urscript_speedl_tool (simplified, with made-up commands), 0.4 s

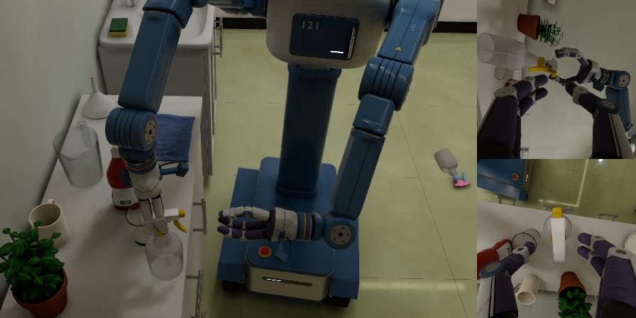R -157 810 656, 9 100 1, 19 -1 -98, 66, tips 0 -42 146, 12 41 147, -12 41 147. L -13 821 647, -100 -7 4, 5 -98 -21, 27, tips 0 23 145, 12 -21 146, -12 -22 146. Camera 1013, 1 70 71, 100 -2 0

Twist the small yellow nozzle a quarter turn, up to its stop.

right: speedl(in_tool([0.006, 0.001, -0.090, 0.02, -0.17, -0.01]), a=5)
right: rq_move(119)
right: set_thumb([0.000, 0.000, 0.000])
right: set_index([0.000, 0.000, 0.000])
right: set_middle([0.000, 0.000, 0.000])
left: speedl(in_tool([0.000, 0.000, 0.000, 0.00, 0.00, 0.00]), a=5)
left: rq_move(199)
left: set_thumb([0.000, 0.000, 0.000])
left: set_index([0.000, 0.000, 0.000])
left: set_middle([0.000, 0.000, 0.000])
